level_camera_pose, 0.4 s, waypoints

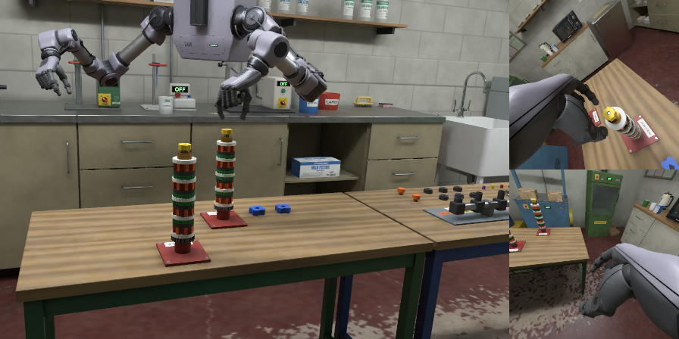R -678 170 1698, 45 89 -4, -18 5 -98, 40, tips 15 9 124, 24 84 126, 5 43 74, -11 40 66, -27 38 59. L -52 173 1330, 0 100 0, 93 0 37, 28, tips 16 -17 124, 23 -76 126, 5 -44 68, -11 -40 61, -27 -38 55. Base. Camera 493, 1 24 97, 100 -6 0
R331543674545589496482505402040t500500500i500500500m500500500r500500500l500500500 L487543583500600500593500537028t500500500i500500500m500500500r500500500l500500500 B500500500

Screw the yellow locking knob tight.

R331543674545589496482505402039i499500500m500500499 L502538577500600500599500514039t499507500i501494500m500501506r500500504l501500503
